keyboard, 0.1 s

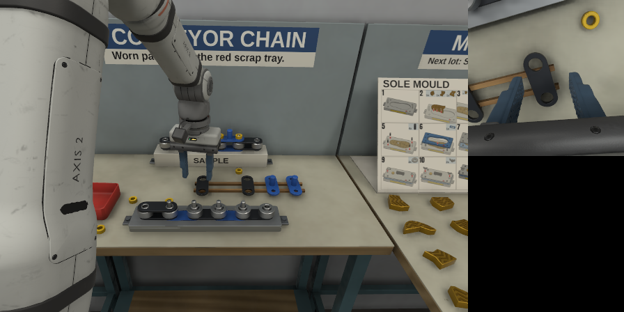R -83 399 603, 0 100 -1, -99 0 15, 50. Camera 457, 1 50 87, 100 -2 0

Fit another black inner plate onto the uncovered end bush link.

> d4 f2 w5 q4
